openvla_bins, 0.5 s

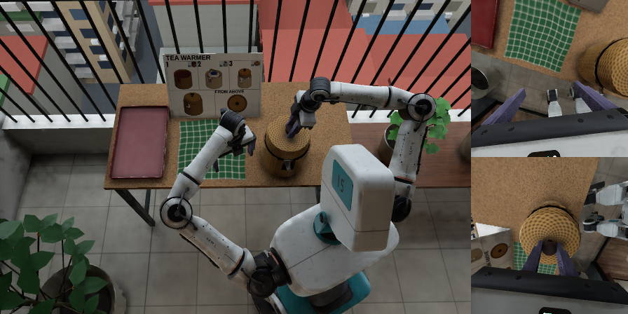R 208 -102 1264, -21 42 88, 5 90 -42, 35. L -8 11 1209, 0 43 90, 89 -42 19, 128. Base. Camera 1335, -1 -43 -90

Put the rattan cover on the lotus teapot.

128 135 142 128 128 128 50 128 128 128 128 128 128 255 128 128 128
